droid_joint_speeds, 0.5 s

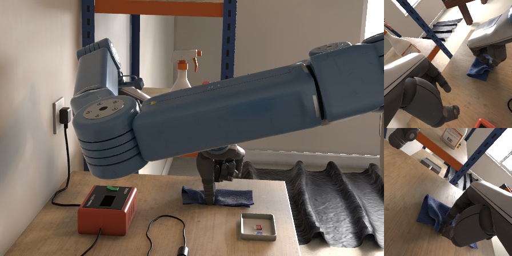R joints 80 -1 -103 92 53 -114 142, 647 111 22, 8 -9 -99, 64 -76 12, 0, tips 22 59 175, 23 81 177, 10 64 89, -14 61 79, -31 59 72. L joints 65 48 -60 89 97 -72 -42, 771 245 133, 0 -1 -100, -26 97 -1, 21, tips 22 -37 177, 21 -96 178, 9 -62 106, -14 -57 94, -30 -55 84. Torso joints 419. Camera -475 1171 589, 73 -64 -24, -66 -75 3

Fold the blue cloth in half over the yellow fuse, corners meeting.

[0.14, -0.01, -0.08, 0.04, 0.16, 0.06, 0.07, 1.00, 0.000, 0.000, 0.000, 0.000, 0.000, 0.000, 0.000, 0.000, 0.000, 0.000, 0.000, 0.000, 0.000, 0.000, 0.000, 0.00, 0.00, 0.00, 0.01, 0.00, 0.00, 0.00, 0.85, 0.000, 0.000, 0.000, 0.000, 0.000, 0.000, 0.000, 0.000, 0.000, 0.000, 0.000, 0.000, 0.000, 0.000, 0.000, 0.002]
